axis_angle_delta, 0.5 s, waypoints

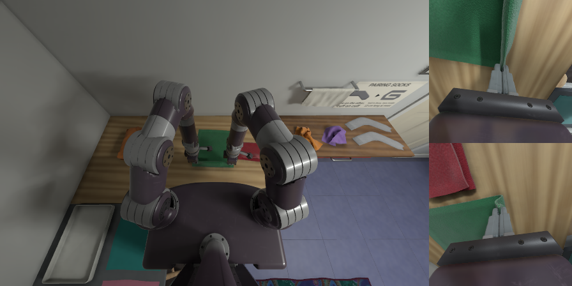R 329 -94 870, -2 -1 -100, -100 9 2, 5. L 337 114 870, -3 1 -100, -100 8 4, 5. Base. Head 0 60. Camera 8 1 1658, 50 0 -87, 0 -100 0

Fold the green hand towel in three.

right position: 4.4 -0.3 -1.1; rotation: -0.49 0.87 0.03 0.8; gripper: 0.0
left position: 4.5 -0.4 -1.1; rotation: -0.06 1.00 -0.06 0.9; gripper: 0.0
